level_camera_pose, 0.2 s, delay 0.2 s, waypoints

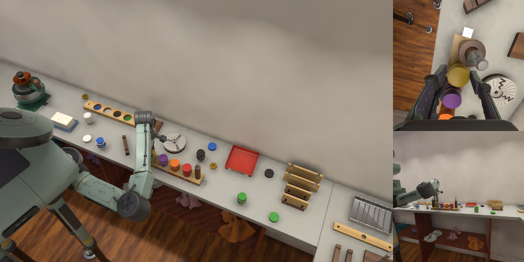R -229 1324 882, 0 100 0, 18 0 98, 45. Base. Camera 1405, -1 80 60, 100 1 0
R443831471500600500518500598045 B500500500

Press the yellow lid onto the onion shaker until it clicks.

R443831471500600500519500598054
